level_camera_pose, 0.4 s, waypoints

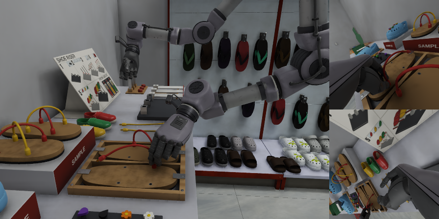R -163 188 975, 13 13 -98, -33 94 8, 11, tips 15 29 124, 22 65 126, 5 44 74, -11 40 66, -27 38 59. L -22 347 559, -33 94 -8, 45 23 86, 0, tips 15 -40 124, 22 -60 126, 5 -47 124, -11 -41 61, -27 -38 55. Base. Camera 390, 0 34 94, 100 0 0
R459547494513513402467594508011t500500500i500500500m500500500r500500500l500500500 L494587390467594492545523586000t500500500i500500500m500500500r500500500l500500500 B500500500

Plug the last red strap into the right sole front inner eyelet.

R459547494513513402467594508010t501499500m500500499l500500499 Lt501494498i499507498m500502499r500500501
